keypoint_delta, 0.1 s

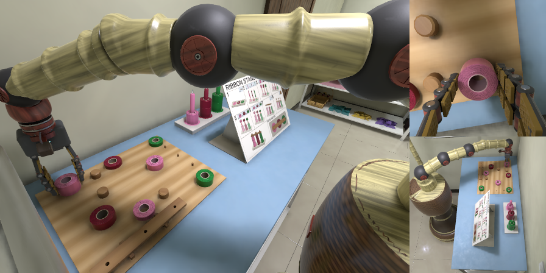R -380 439 400, 1 100 0, -77 1 -64, 56. Base. Camera 1262, 3 55 83, 100 -5 0

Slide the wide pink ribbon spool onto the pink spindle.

R500491500493499494506499505 B500500500
